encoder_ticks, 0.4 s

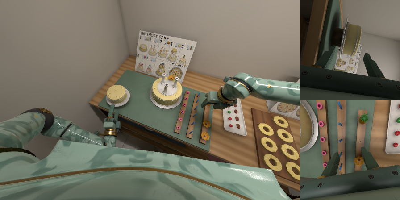R joints 92 60 -113 118 -134 76 -136, 413 -276 140, 17 0 -99, -1 -100 0, 55. L joints 43 42 -122 105 -5 -138 91, 355 253 75, 99 16 0, 0 0 100, 73. Torso joints 411. Base. Camera 112 8 614, 53 7 -84, 12 -99 0
3096,2727,766,3396,525,2918,505,55,2537,2524,656,3246,1986,476,3084,73,411,0,0,2048

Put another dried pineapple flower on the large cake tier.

3000,2788,717,3453,409,2852,584,55,2537,2524,656,3246,1986,476,3084,73,411,0,0,2048
